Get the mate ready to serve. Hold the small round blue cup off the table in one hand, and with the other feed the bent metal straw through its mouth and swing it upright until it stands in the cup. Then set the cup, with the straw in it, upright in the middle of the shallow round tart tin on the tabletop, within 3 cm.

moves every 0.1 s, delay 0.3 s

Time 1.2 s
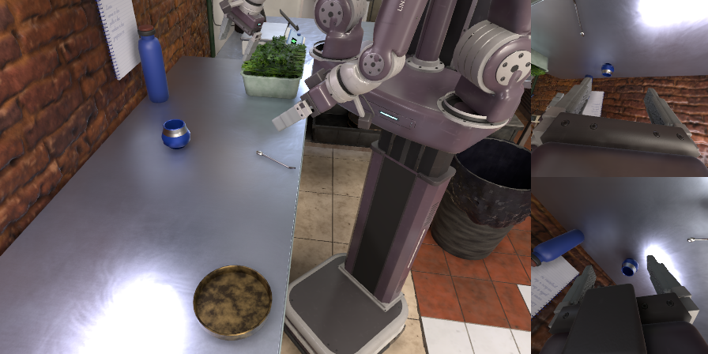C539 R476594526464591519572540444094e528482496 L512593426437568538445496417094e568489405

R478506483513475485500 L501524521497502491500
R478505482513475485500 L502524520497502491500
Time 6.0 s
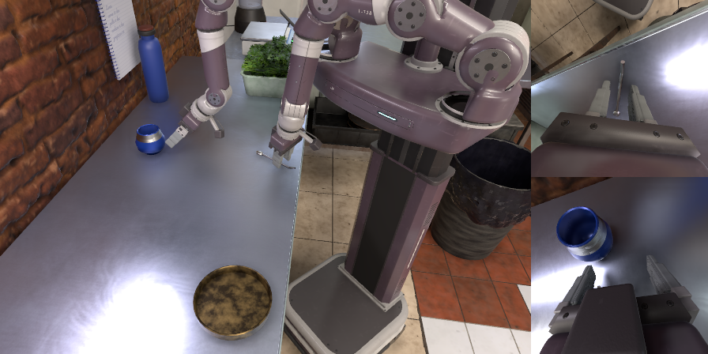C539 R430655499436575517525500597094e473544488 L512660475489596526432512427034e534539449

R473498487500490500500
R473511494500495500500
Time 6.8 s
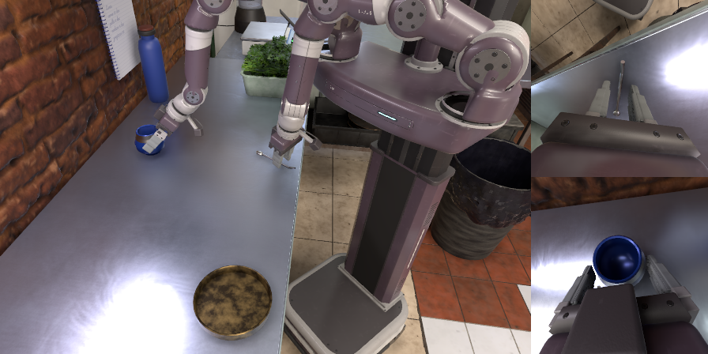C539 R411656491434575502503500600094e470545488 L512660475489596526432512427034e534539449

hold
hold
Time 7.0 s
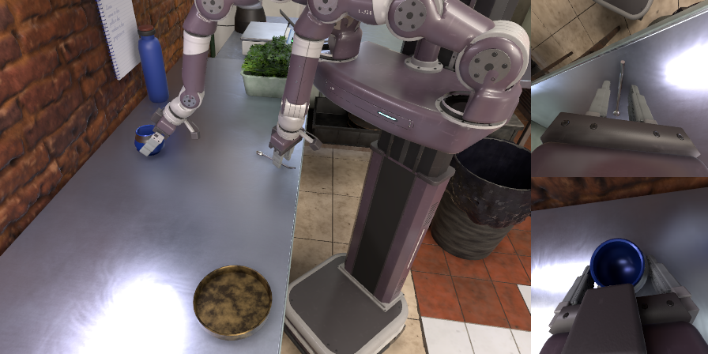C539 R409659491434575502503500600094e470549488 L512660475489596526432512427034e534539449

R502499500500500500482 L502500500500500500486
L502502500
R501499500 L502504499
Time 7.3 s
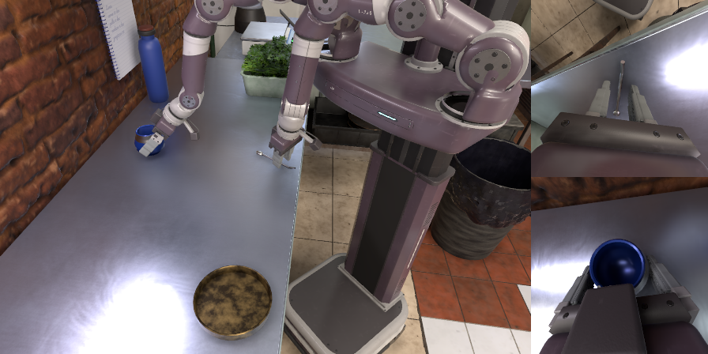C539 R408659491434575502503500600094e470549488 L512660475489596526432512427034e534539449

L502505499
L501505500
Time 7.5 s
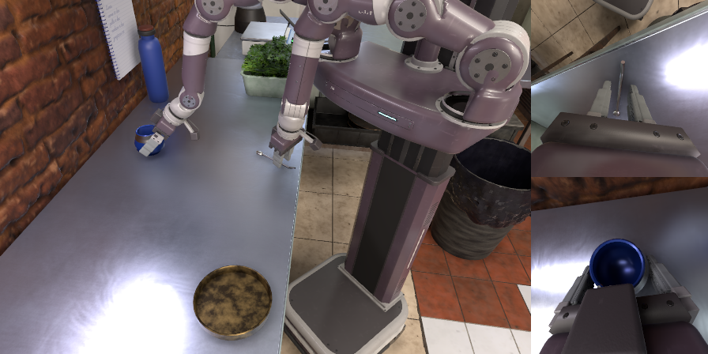C539 R408659491434575502503500600091e470549488 L512660475489596526432512427020e534539450

L502499500
hold
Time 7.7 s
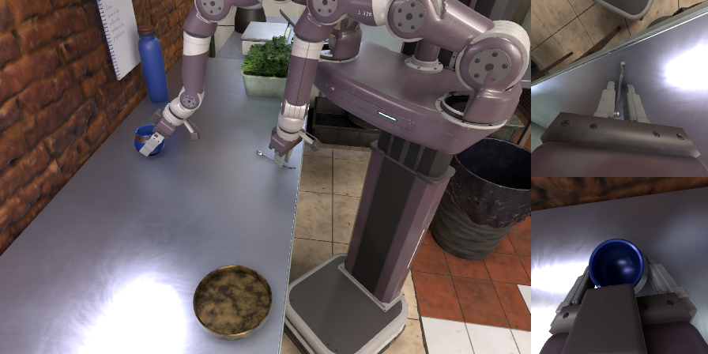C539 R408659491434575502503500600091e470549488 L512661475489596526432512427020e534540450

hold
hold
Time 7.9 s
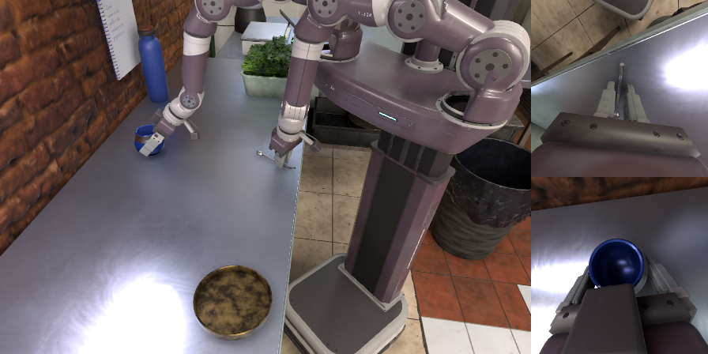C539 R409659491434575502503500600091e470549488 L512662475489596526432512427019e534540450

hold
hold
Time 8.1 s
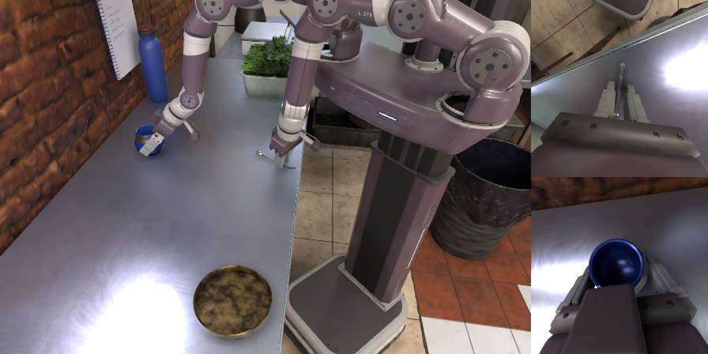C539 R408659491434575502503500600091e470549488 L512662475489596526432512427020e534540450

L501500500500500500480
L501501500
hold
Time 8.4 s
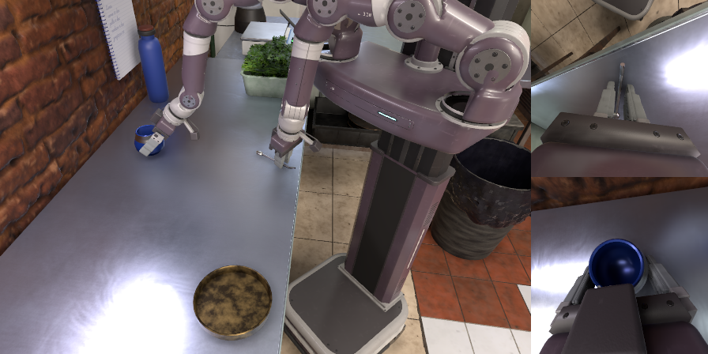C539 R408659491434575502503500600091e470549488 L512662475489596526432512427020e534540450

hold
hold
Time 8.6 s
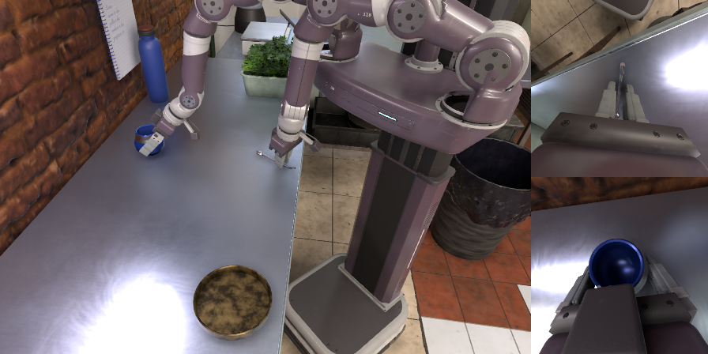C539 R408659491434575502503500600091e470549488 L512662475489596526433512427005e534540450

R502490499 L500495497
R502480498 L498488494
R503470491500497500500 L495478491
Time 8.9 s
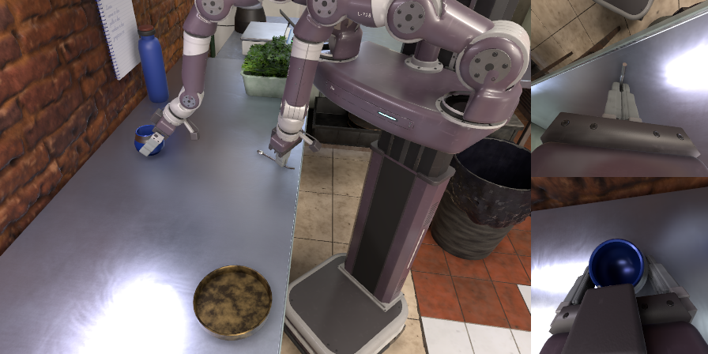C539 R408659491434575502503500600091e470549488 L511662475489596526433512427004e534540450

R507466480500493500500 L494472488500501501500
R513474462500487501500 L492468480498504505500
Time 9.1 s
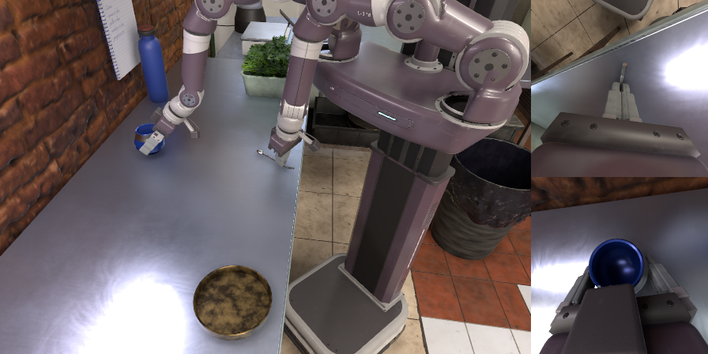C539 R409656491434575502503500600091e470548488 L511660475489596526432512427004e534539449

R517485447500483501500 L490467472497506509500
R517491446500482500500 L491473467495509512500
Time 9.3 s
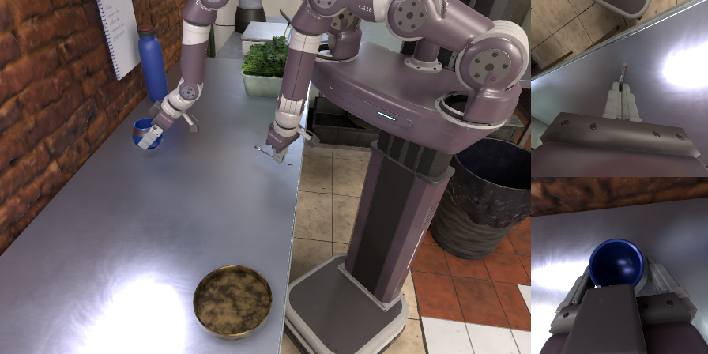C539 R409650488434575500500500600091e471542487 L509655472489596526432512427004e533535447

R515494452499483500500 L493481466494511514500
R516495453499484500500 L495483465493512516500
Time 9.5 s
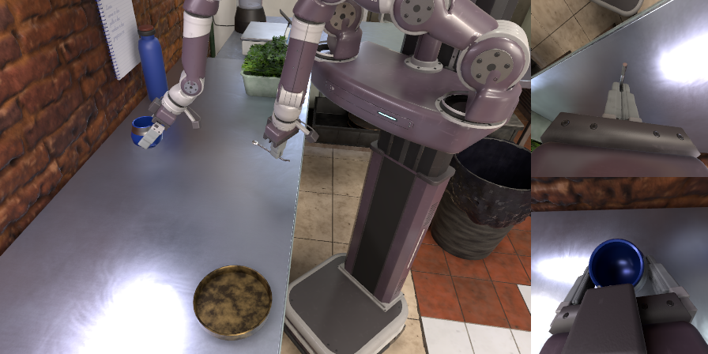C539 R412645478434575493489499599091e472536484 L506648467485596525429507430004e534529444

R518493446500482500500 L494481459492514519500e527491471
R521492440500480500500 L493479454491515521500e514488472
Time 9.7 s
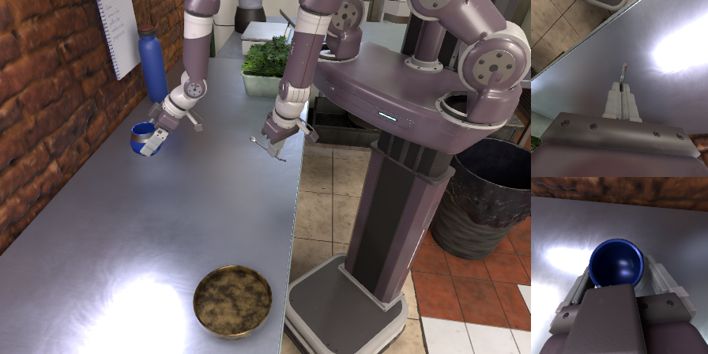C539 R415644467436575485476499597091e473534479 L504642460478595523424498435004e536523439

R522493438499479500500 L491477452490516522500e511489471
R522494438499478500500 L490476452489516522500e511492469
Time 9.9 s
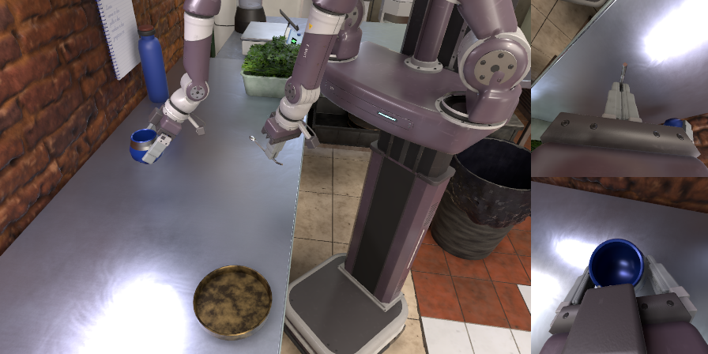C539 R418643456438575477464499593091e474533474 L502638452468592522419485444004e543521432

R524494438499478500500 L491476452488514522500e511494469
R525494439499478501500 L492476453486513521500e511496471
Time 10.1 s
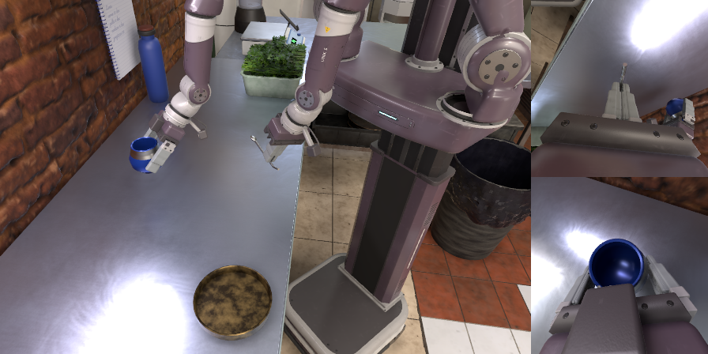C539 R421642447441575470454499589091e476531468 L501635444459589521417473452004e546518426

R527496440499478501500 L492476453483511520500e510497473
R528497441500479500500 L491476453482510520500
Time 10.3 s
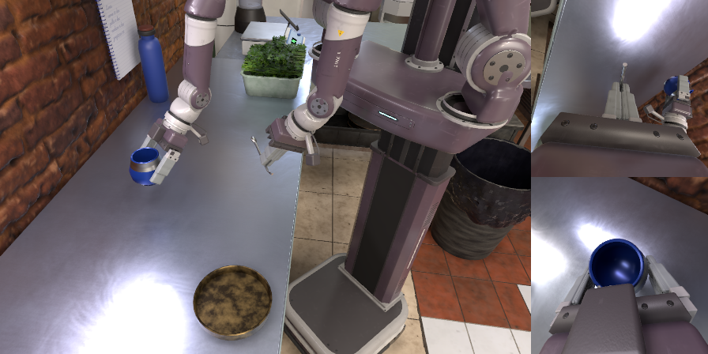C539 R426641430448575459437500578091e477531462 L498628431445581520418452468004e548516418

R529497441500479500500 L491475453482510520500
R529497441499478500500 L491475453481509521500
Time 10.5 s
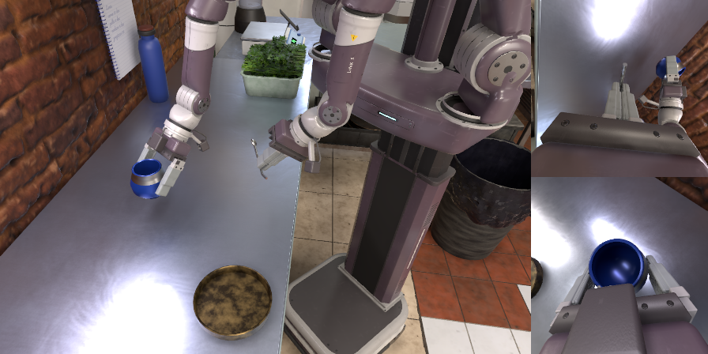C539 R430640420454575453428499569091e479531456 L496625423437575518423440479004e551515411

R529497441499478500500 L491475453481509521500
R528497444499479500500 L491476453481508520500
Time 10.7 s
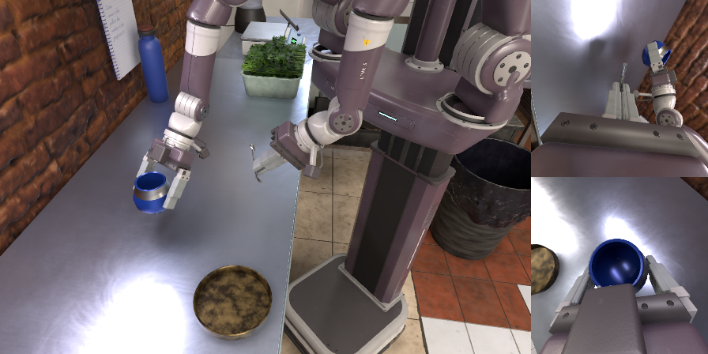C539 R437640403464575445416499554091e481532450 L493618410425565513434425497004e553514405

R524497452500482500500 L491478452480506519500
R520497461500485500500 L490479452479504518500
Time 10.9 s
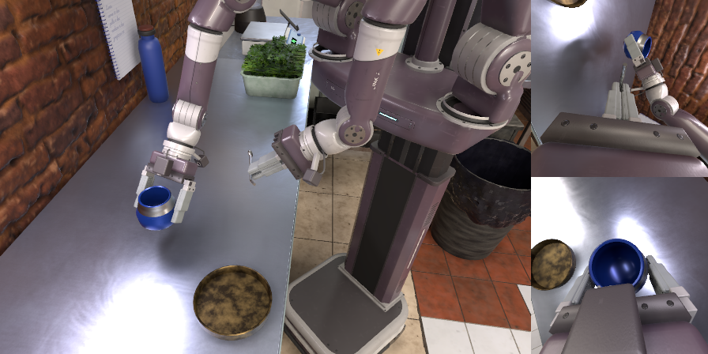C539 R443640390473575439408499540091e483533444 L491613399417554511447416513004e555514399

R515497472499489500500 L490480452478501518500
R510498483499493500500 L490481452477500518500
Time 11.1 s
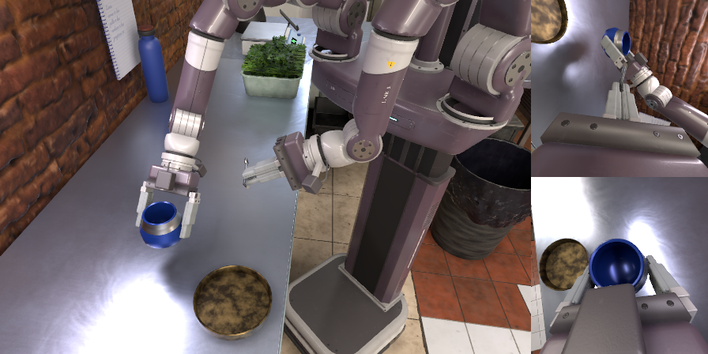C539 R448639378483575436403500525091e485535439 L489608389410543509461412529004e557516392

R505498493 L490481453477500517500
R502499499 L487484456478499517500
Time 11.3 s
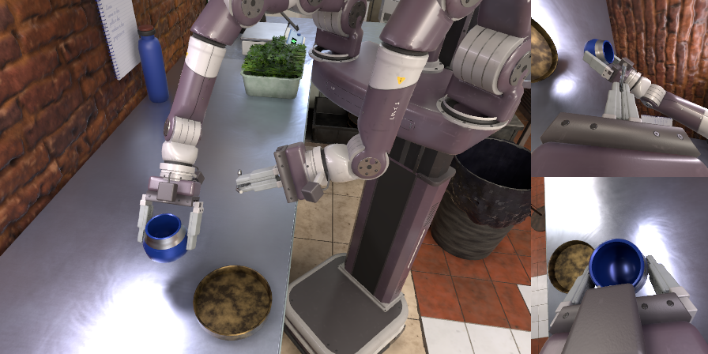C539 R451639370489575435401499515091e487537435 L486603377405531505475414544004e559519386

L479493467478498516500
L472502480480497514500
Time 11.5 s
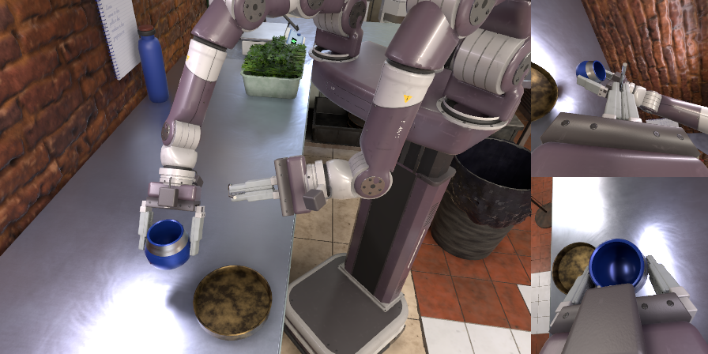C539 R453639367492575434401500511091e487538433 L483599366402518501486420559004e559523381

L471508493484497511500
L475510501488497508500
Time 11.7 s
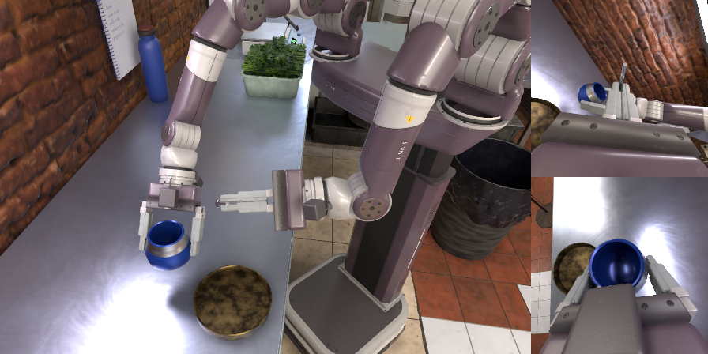C539 R453639367492575434401500511091e487538433 L480596357400505499496430571004e560528375

L482509504492497506500
L488506504496498504500
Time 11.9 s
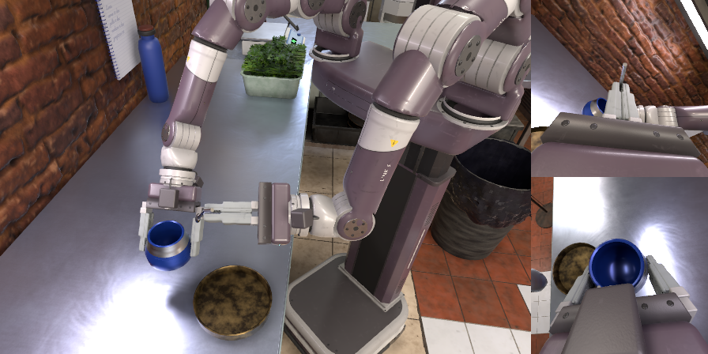C539 R453639367492575434401500511091e487538433 L473597353400495497501441581004e556537373

hold
hold
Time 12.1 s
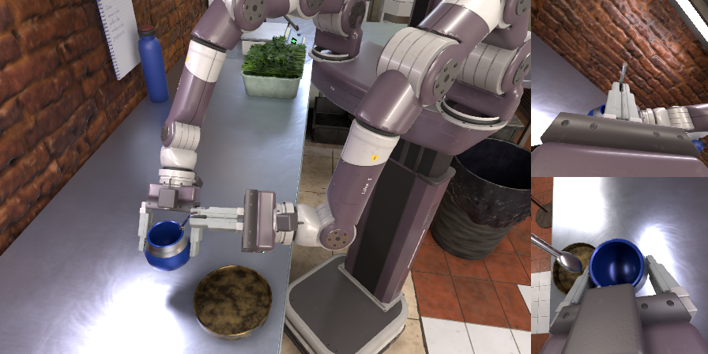C539 R453639367492575434401500511091e487538433 L469599353401490496502447585004e552544374

hold
hold
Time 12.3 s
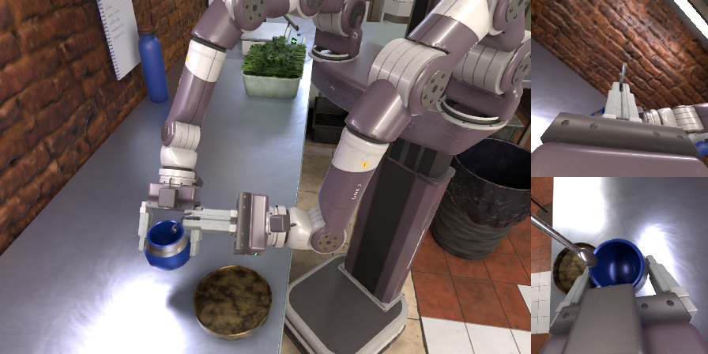C539 R453639367492575434401500511091e487538433 L465601354401486495503450587004e550548375

L500499501
L500499502499500500500
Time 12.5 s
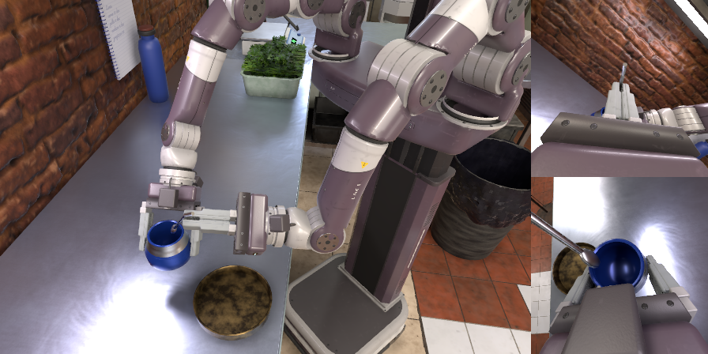C539 R453639367492575434401500511091e487538433 L466601354401486495503450587004e550549375

R500498501
L501499502500500500500
hold
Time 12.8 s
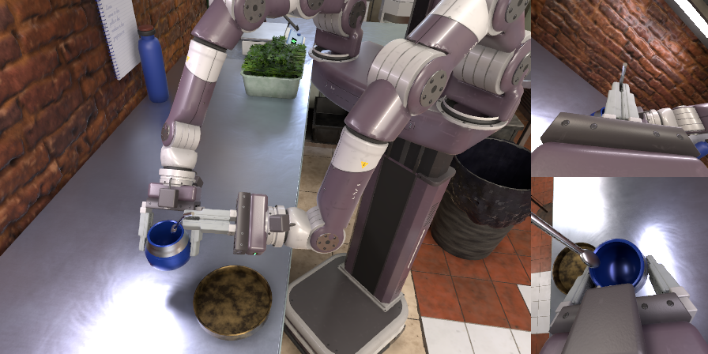C539 R453639367492575434401500511091e487538433 L465601354401486495503450586004e550549375

hold
L496504503
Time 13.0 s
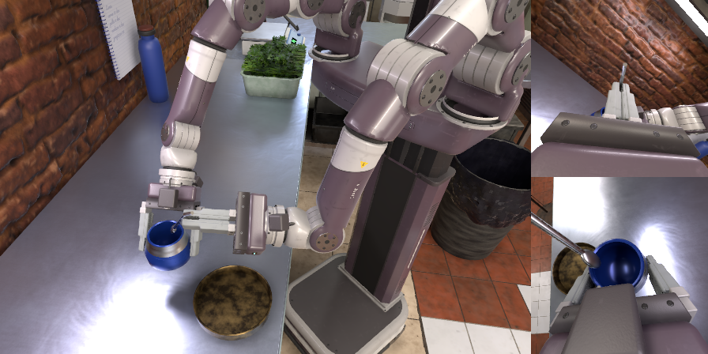C539 R453639367492575434401500511091e487538433 L465601354401486495502451587004e550549375

L491509505
R501499501 L487514508
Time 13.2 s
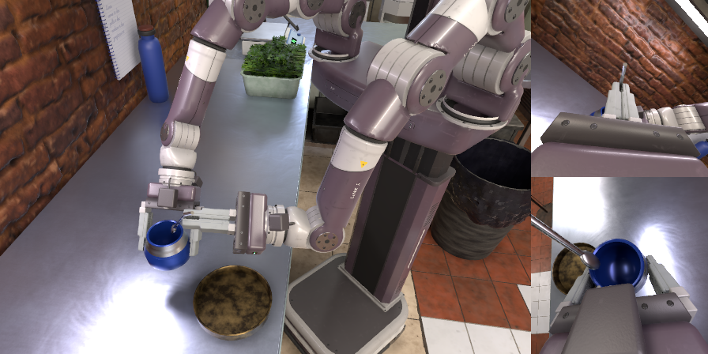C539 R453639367492575434401500511091e487538433 L465601355401486495502450587004e550549375

L486518511499500498500
L486518513496500495500
